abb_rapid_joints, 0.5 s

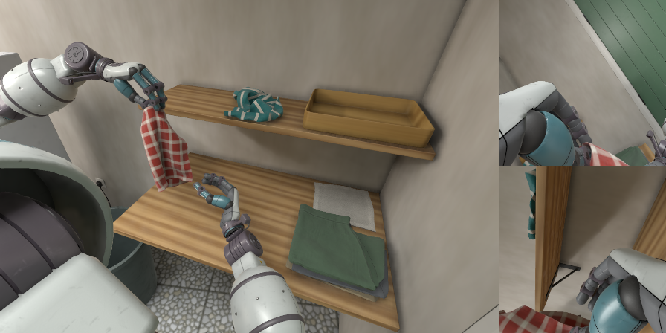R joints 11 49 -22 121 1 13 149, 543 -125 1020, 13 94 32, 98 -7 -17, 34, tips 22 32 153, 30 86 154, 6 86 154. L joints 78 51 -45 119 123 -49 -38, 553 15 1253, 0 -64 -77, 0 77 -64, 0, tips 22 -50 151, 29 -70 154, 6 -68 153. Torso joints 503. Base. Camera 24 -452 1504, 78 26 -57, 33 -94 2
T_ROB_R: MoveAbsJ [11.0,49.0,-21.9,121.4,0.8,13.4,148.5], vmax, fine, tool0;
T_ROB_R: g_MoveTo 34.3;
T_ROB_R: Set_thumb [21.5,31.7,153.0];
T_ROB_R: Set_index [30.1,86.3,154.3];
T_ROB_R: Set_middle [5.8,86.4,154.3];
T_ROB_L: MoveAbsJ [78.5,51.3,-45.4,119.4,123.5,-49.4,-38.3], vmax, fine, tool0;
T_ROB_L: g_MoveTo 0.0;
T_ROB_L: Set_thumb [21.7,-50.2,151.4];
T_ROB_L: Set_index [29.4,-69.7,153.7];
T_ROB_L: Set_middle [6.2,-68.1,153.2];
Set_torso [502.5];
Set_base [0.0,0.0,0.0];

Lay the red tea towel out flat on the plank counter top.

T_ROB_R: MoveAbsJ [12.1,47.7,-23.5,123.3,0.6,10.3,147.6], vmax, fine, tool0;
T_ROB_R: g_MoveTo 29.0;
T_ROB_R: Set_thumb [21.5,33.7,153.1];
T_ROB_R: Set_index [30.1,83.7,154.3];
T_ROB_R: Set_middle [5.8,84.9,154.3];
T_ROB_L: Set_thumb [22.8,-56.1,149.4];
T_ROB_L: Set_index [29.1,-64.3,151.7];
T_ROB_L: Set_middle [6.2,-68.0,152.7];
Set_base [-0.1,0.0,0.0];
